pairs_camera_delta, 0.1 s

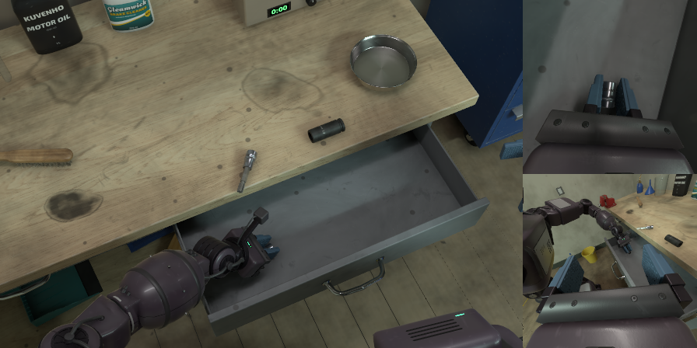R 429 4 1042, -99 13 4, -9 -84 54, 94. L 12 164 1374, 62 -1 78, 54 73 -42, 23. Camera 2067, -3 -47 -88

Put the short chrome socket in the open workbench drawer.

R: position x=+0 y=+0 z=+0 | L: position x=+0 y=+2 z=+3 rotation rx=+0.0 ry=-0.2 rz=-0.4 grip=+28
